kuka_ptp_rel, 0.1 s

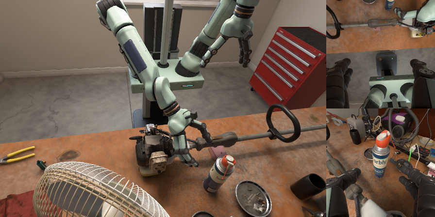R joints -2 35 9 95 24 13 22, 778 -41 192, 60 50 -62, 64 -77 0, 106, tips 0 -65 177, 15 63 178, -15 63 178. L joints -30 20 0 73 -58 119 79, 520 110 405, 0 0 -100, 0 -100 0, 152, tips 0 92 177, 15 -91 178, -15 -91 178. Torso joints 528. Camera 1077 -296 756, -67 20 -71, 21 97 8

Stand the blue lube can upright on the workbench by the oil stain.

R: PTP_REL {A1 -0.49, A2 1.13, A3 -0.28, A4 -0.98, A5 0.02, A6 -0.22, A7 0.21}
R: GRIP(101.4)
R: SET_thumb({thumb_x 0.0, thumb_y 2.5, thumb_z 0.0})
R: SET_index({index_x 0.0, index_y -2.5, index_z 0.0})
R: SET_middle({middle_x 0.0, middle_y -2.4, middle_z 0.1})
L: PTP_REL {A1 0.07, A2 0.03, A3 -0.02, A4 -0.04, A5 0.03, A6 -0.02, A7 -0.07}
